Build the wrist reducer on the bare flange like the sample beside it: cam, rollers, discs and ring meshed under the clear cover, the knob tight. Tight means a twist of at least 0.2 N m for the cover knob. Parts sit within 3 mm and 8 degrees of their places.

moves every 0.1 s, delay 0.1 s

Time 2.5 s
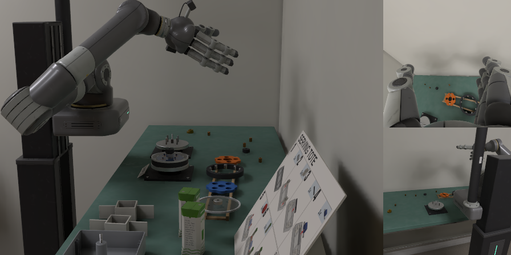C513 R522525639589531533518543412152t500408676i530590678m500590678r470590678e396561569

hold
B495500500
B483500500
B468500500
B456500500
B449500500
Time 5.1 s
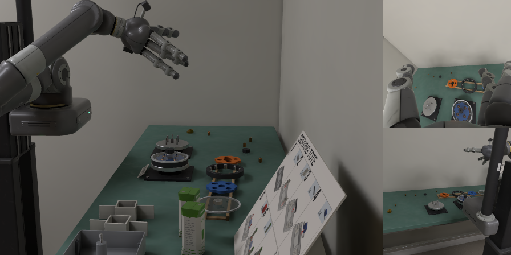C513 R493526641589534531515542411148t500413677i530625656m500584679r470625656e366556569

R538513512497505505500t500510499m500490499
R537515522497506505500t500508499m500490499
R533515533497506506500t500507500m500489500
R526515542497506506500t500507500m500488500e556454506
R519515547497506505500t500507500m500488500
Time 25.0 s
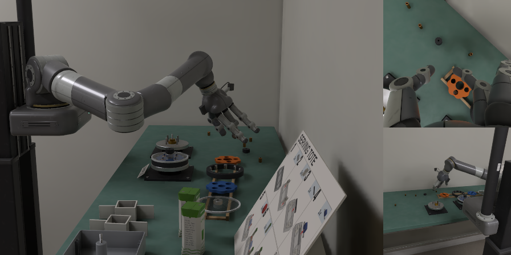C513 R538606696545587522552495415038t500462677i530621661m500523678r470621661e454568599

R527508489504516491500t500504499m500496499e499489496
R526510489503516490500t500510497i500501499m500484494r500501499e502487499
R526512490502516490500t500503499i500504496m500498499r500504496e505486502
R525512492502515491500t500509498i500502498m500492497r500502498e508484505
R523513492502513492500t500502501i500505496m500509503r500505496e509484507
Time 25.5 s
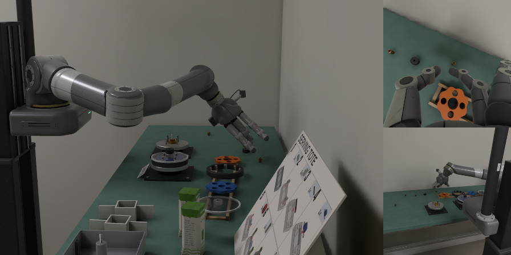C513 R553612690564576510523494403018t500474675i530620661m500515676r470620661e456561600

R517514494501510493500r500503497e508487507
R511514496500507495500r500505496e508489508
R506511498500504497500i500504496r500505496e506490506
R502506499e503493503
R500503499i500503497m500501500r500503497
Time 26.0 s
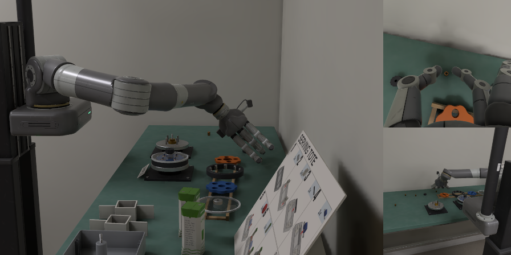C513 R561618687571570502508495400023t500475676i530622659m500522678r470623659e459556603

R499502500i500504496
hold
hold
hold
R499504500499500501500
R499508499
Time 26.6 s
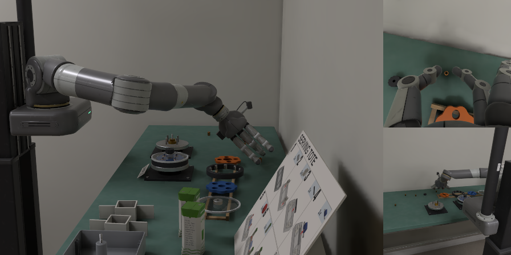C513 R561619687571570502508494400024t500475676i530622660m500522678r470625657e459556603

R499509500
R499509500
R500508500
R500507500
R500505500
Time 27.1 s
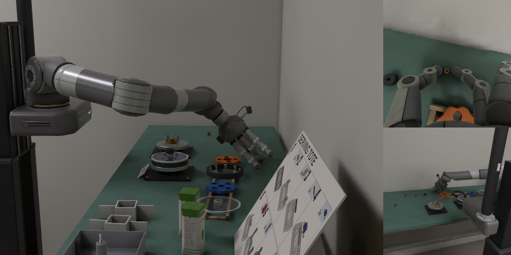C513 R560624687571571501508494400024t500475676i530622660m500522678r470625657e459558603

hold
hold
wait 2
Rt500505500i500503497m500495500
hold
Rt500505500m500495500
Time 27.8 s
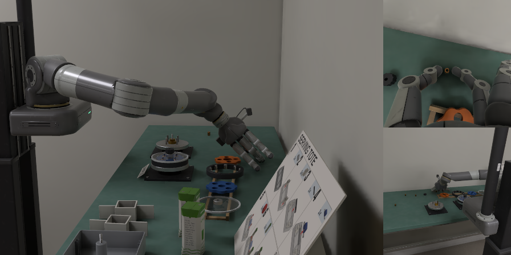C513 R560625687571571501508494401017t500478676i530621660m500519678r470625657e459559603

Rt500505500m500495500
Rt500505500m500495500
Rt500505500m500495500
Rt500501499m500498499
Rt500503498i500503498m500494497r500498502
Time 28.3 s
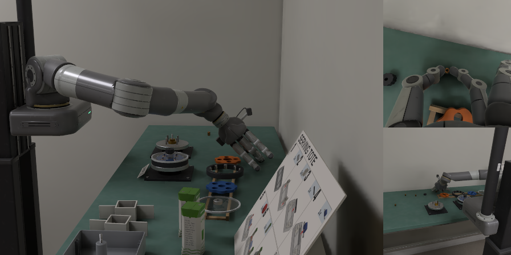C513 R560625687571571501508494401009t500483676i530621660m500515679r470625657e459559603

R500501500t500505497i500499501m500489495r500493506
Rt500507497i500494505m500488495r500493506
R499497500i500492506m500489496r500492506
R497491501500499500500i500491507r500492506
R493488502500495500500i500493505r500492506
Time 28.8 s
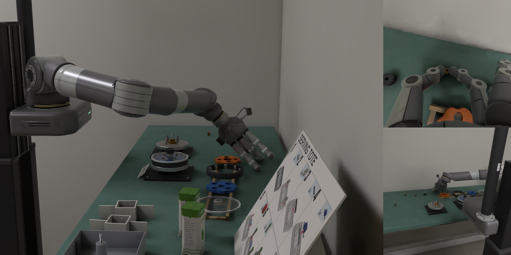C513 R560623687571571502509494401007t500483675i530614666m500514678r470615665e459558603

R487489503500490500500i500492505r500492505
R482490504500486500500i500495503r500492505
R479490506501483500500i500495503r500492505
R477491507501481500500i500494503r500492505
R476492507500481500500r500493504
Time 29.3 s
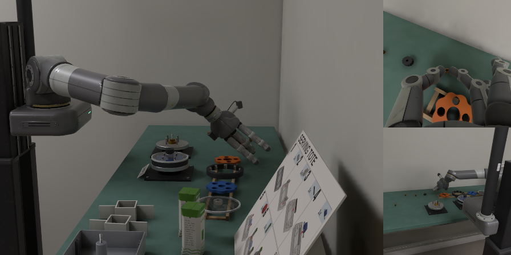C513 R550618690568570521535494407007t500483675i530604672m500514678r470603673e450555593

R475492507500481500500i500495502
R475493508501480501500i500495502
R476493507501480501500i500495502r500498501
R477493507500481500500
R476494508500481500500e487489490
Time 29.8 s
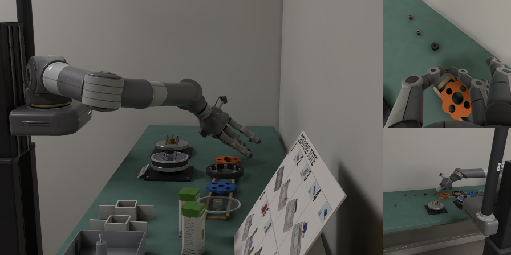C513 R536614695556570543566493425007t500483675i530596675m500514678r470598675e441549585

R476494508501480501500
R477493508501480501500
R477493508500480501500
R476494508500480501500
R477494508501480500500e494510496
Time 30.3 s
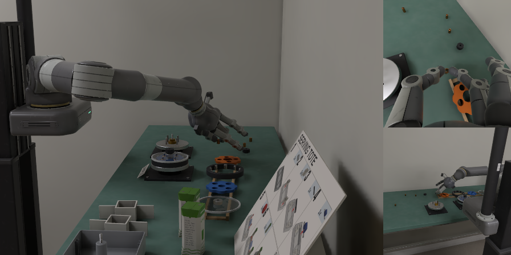C513 R522611700536571561589493454007t500483675i530596676m500514678r470597676e436543582

R477495508501480500500
R476495508500480501500
R477495509500481501500
R477495509500481501500e505511503
R477495509500480501500
